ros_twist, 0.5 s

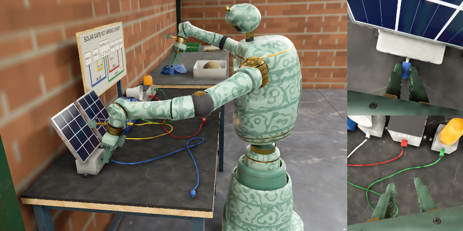R 514 -350 1081, 35 18 -92, 46 -89 0, 34. L 639 504 888, 35 0 -94, 0 -100 0, 13. Base. Camera 191 1503 1465, 17 -92 -36, -99 -16 -4

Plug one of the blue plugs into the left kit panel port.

right_twist: {linear: {x: 0.000, y: 0.000, z: 0.000}, angular: {x: 0.00, y: 0.00, z: 0.00}}
right_gripper: {position: 0.034}
left_twist: {linear: {x: 0.030, y: 0.000, z: 0.000}, angular: {x: 0.00, y: 0.00, z: 0.00}}
left_gripper: {position: 0.000}
cmd_vel: {linear: {x: -0.001, y: -0.001}, angular: {z: 0.002}}
